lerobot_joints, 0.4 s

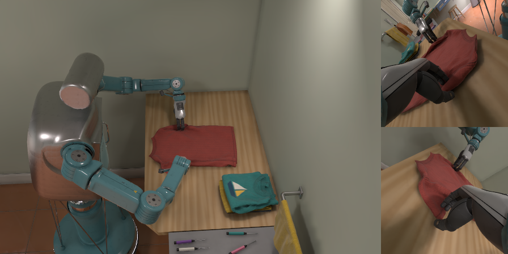R joints 81 35 -94 98 81 -42 -16, 480 -50 786, 0 0 -100, 24 97 0, 36, tips 15 21 124, 21 72 125, 4 72 125. L joints 44 40 -26 81 82 -87 -69, 508 272 789, 0 0 -100, -9 100 0, 30, tips 15 -24 124, 21 -69 126, 4 -69 125. Torso joints 243. Base. Camera 357 -1167 2220, 10 70 -71, 99 -13 2
{"right_j1.pos": 80.5, "right_j2.pos": 34.8, "right_j3.pos": -93.6, "right_j4.pos": 97.6, "right_j5.pos": 81.2, "right_j6.pos": -41.5, "right_j7.pos": -15.8, "right_grip.pos": 37, "right_thumb_x.pos": 14.8, "right_thumb_y.pos": 21.1, "right_thumb_z.pos": 124.4, "right_index_x.pos": 20.9, "right_index_y.pos": 72.0, "right_index_z.pos": 125.5, "right_middle_x.pos": 4.1, "right_middle_y.pos": 72.1, "right_middle_z.pos": 125.1, "left_j1.pos": 44.1, "left_j2.pos": 39.8, "left_j3.pos": -25.8, "left_j4.pos": 81.5, "left_j5.pos": 81.7, "left_j6.pos": -86.7, "left_j7.pos": -69.0, "left_grip.pos": 31, "left_thumb_x.pos": 14.9, "left_thumb_y.pos": -24.1, "left_thumb_z.pos": 124.2, "left_index_x.pos": 21.4, "left_index_y.pos": -68.9, "left_index_z.pos": 125.7, "left_middle_x.pos": 4.1, "left_middle_y.pos": -68.6, "left_middle_z.pos": 125.3, "t1.pos": 243.5, "forward.pos": 0.0, "left.pos": 0.0, "turn_left.pos": 0.0}

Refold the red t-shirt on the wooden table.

{"right_j1.pos": 80.4, "right_j2.pos": 34.6, "right_j3.pos": -93.7, "right_j4.pos": 97.3, "right_j5.pos": 81.2, "right_j6.pos": -41.6, "right_j7.pos": -15.9, "right_grip.pos": 22, "right_thumb_x.pos": 16.2, "right_thumb_y.pos": 33.6, "right_thumb_z.pos": 122.4, "right_index_x.pos": 20.9, "right_index_y.pos": 63.5, "right_index_z.pos": 123.5, "right_middle_x.pos": 4.1, "right_middle_y.pos": 67.1, "right_middle_z.pos": 124.0, "left_j1.pos": 44.2, "left_j2.pos": 39.5, "left_j3.pos": -26.1, "left_j4.pos": 81.2, "left_j5.pos": 81.4, "left_j6.pos": -86.7, "left_j7.pos": -69.0, "left_grip.pos": 25, "left_thumb_x.pos": 15.2, "left_thumb_y.pos": -28.0, "left_thumb_z.pos": 124.0, "left_index_x.pos": 21.3, "left_index_y.pos": -65.7, "left_index_z.pos": 126.0, "left_middle_x.pos": 4.2, "left_middle_y.pos": -65.2, "left_middle_z.pos": 124.8, "t1.pos": 243.3, "forward.pos": -0.1, "left.pos": -0.2, "turn_left.pos": 0.0}
